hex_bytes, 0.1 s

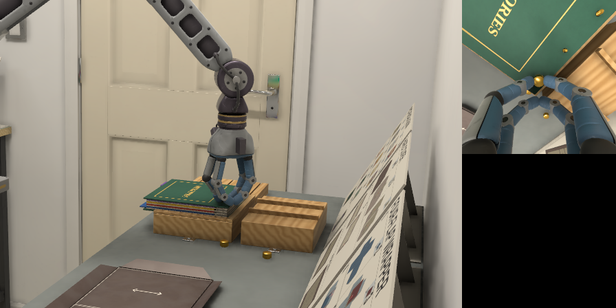R 11 394 1424, 0 100 0, 90 0 45, 12, tips 18 -14 146, 18 14 146, -18 6 143, -18 -6 143. Camera 1304, 1 21 98, 100 -4 0

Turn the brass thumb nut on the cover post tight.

8027CF8018007F6AC0FFE800800800800800800800800800800800800
